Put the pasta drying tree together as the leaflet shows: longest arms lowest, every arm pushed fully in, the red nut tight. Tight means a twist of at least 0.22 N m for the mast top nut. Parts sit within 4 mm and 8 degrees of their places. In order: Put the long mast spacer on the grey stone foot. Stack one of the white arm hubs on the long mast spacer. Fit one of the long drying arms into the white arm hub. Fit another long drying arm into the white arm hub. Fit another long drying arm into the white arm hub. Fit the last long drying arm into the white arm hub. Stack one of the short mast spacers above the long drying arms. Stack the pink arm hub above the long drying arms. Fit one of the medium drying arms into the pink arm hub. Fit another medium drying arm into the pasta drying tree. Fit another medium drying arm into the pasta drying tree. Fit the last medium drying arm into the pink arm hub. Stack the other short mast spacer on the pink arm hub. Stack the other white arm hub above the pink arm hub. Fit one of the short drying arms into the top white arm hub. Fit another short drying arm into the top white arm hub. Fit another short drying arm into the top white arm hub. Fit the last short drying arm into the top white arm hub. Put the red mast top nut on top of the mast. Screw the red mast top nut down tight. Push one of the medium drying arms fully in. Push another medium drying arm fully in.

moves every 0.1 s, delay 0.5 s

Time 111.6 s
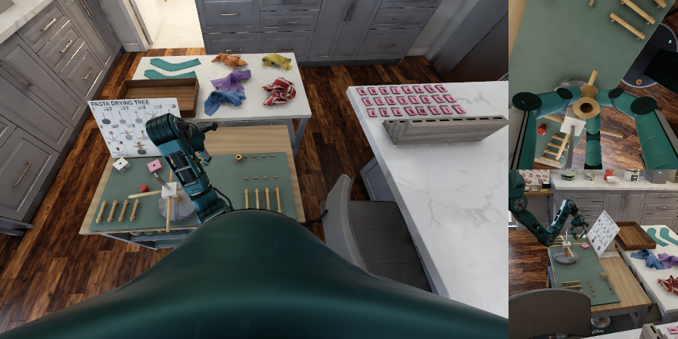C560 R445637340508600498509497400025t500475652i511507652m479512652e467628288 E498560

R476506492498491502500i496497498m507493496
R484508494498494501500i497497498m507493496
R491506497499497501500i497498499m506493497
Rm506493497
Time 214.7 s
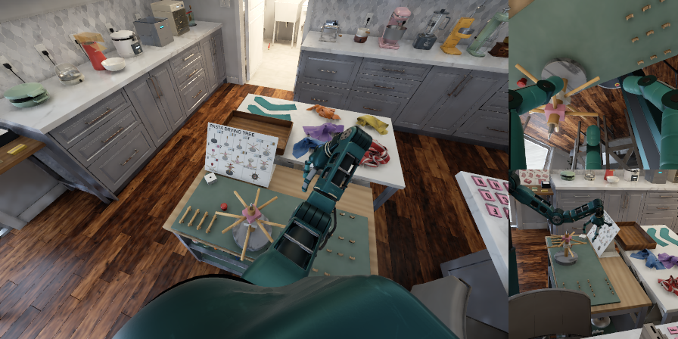C550 R554644354481596480527485405079t500452653i541524652m459524652e531610300 E465550

B500500578
B500500572
B500500565
B500500557
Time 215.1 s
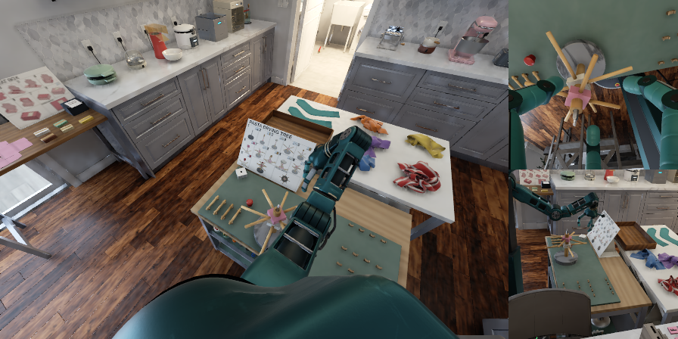C550 R554644354481596480527485405079t500452653i541524652m459524652e531610300 E465550

B500500548
R501500499 B500500537
B500500526
B500500514
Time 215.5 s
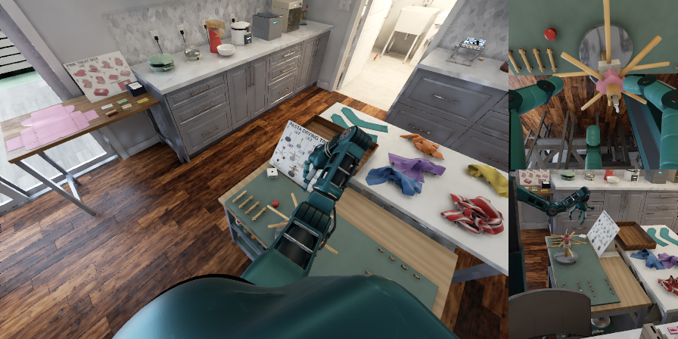C550 R554644354481596479527485405079t500452653i541524652m459524652e532610300 E465550

R502500500 B503500504
B511500499
B523500499
R498500502 B535500499
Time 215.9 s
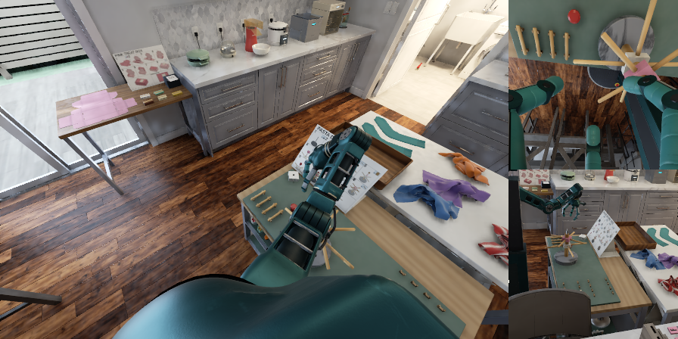C550 R554644354482596480527485405079t500452653i541524652m459524652e533610300 E465550

B546500500
B555500500
B562500500
B567500499
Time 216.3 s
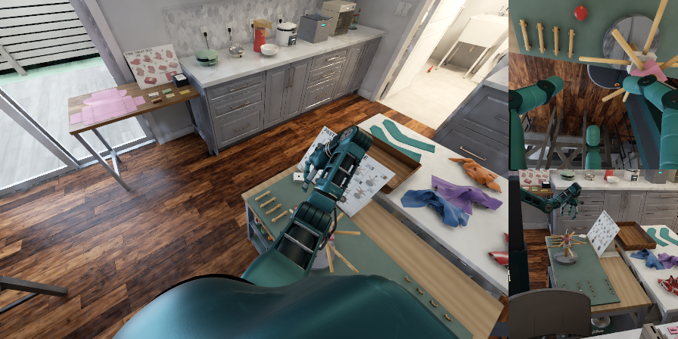C550 R554644354481596480527485405079t500452653i541524652m459524652e532610302 E465550

B569500499
B568500500
B564500500
B559500500
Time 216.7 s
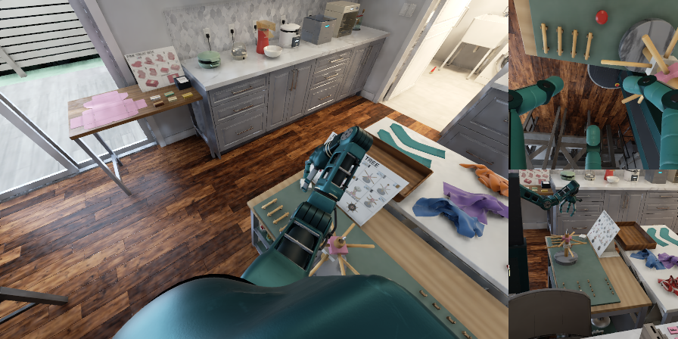C550 R554644354481596480527485405079t500452653i541524652m459524652e532610302 E465550

B552500500
B543500500
B532500500
B519500500
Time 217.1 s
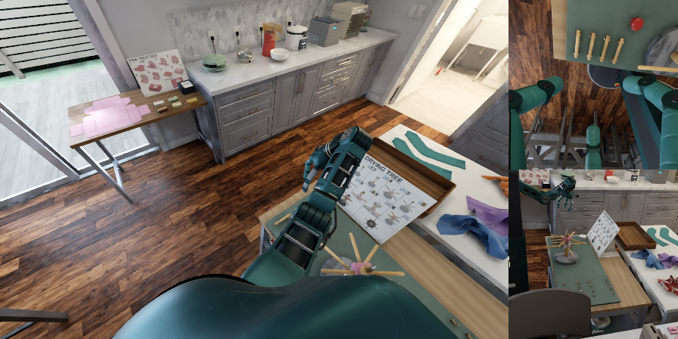C550 R554644354481596480527485405079t500452653i541524652m459524652e532610302 E465550

B507500498
B501500489
B499500473
B499500455
